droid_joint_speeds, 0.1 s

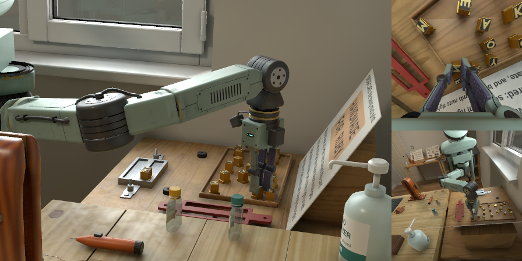R joints 50 100 -82 83 -81 99 -102, 793 -75 40, 0 0 -100, 69 72 0, 17. Torso joints 576. Base. Camera 634 -1395 585, 1 95 -31, 100 0 4

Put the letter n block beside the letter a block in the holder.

[-0.02, 0.01, 0.01, -0.01, 0.01, 0.01, 0.01, 0.91, 0.000, 0.000, 0.000, 0.00]
